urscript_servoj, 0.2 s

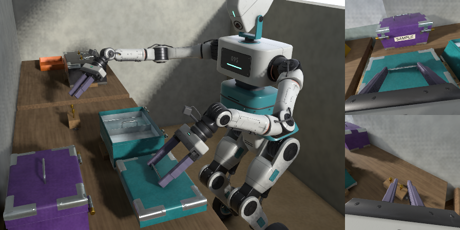R joints 79 43 -65 50 -93 46 -18, 786 -369 129, 77 25 -58, 30 -95 0, 34. L joints 60 36 -26 61 -128 62 -10, 761 384 105, 76 -15 -63, -20 -98 0, 106. Torso joints 256. Base. Camera 1209 1209 698, -48 -79 -39, -86 52 1
servoj([1.3788, 0.7440, -1.1283, 0.8802, -1.6235, 0.7973, -0.3173]) # right
rq_move(188) # right
servoj([1.0540, 0.6268, -0.4505, 1.0628, -2.2283, 1.0870, -0.1823]) # left
rq_move(44) # left
set_torso([0.256])
set_base([0.000, 0.000, 0.0000])

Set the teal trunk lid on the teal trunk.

servoj([1.3780, 0.7460, -1.1280, 0.8831, -1.6233, 0.7967, -0.3165]) # right
servoj([1.1495, 0.6286, -0.4683, 1.0957, -2.2346, 1.1834, -0.1301]) # left
rq_move(65) # left
set_base([0.000, 0.000, -0.0003])
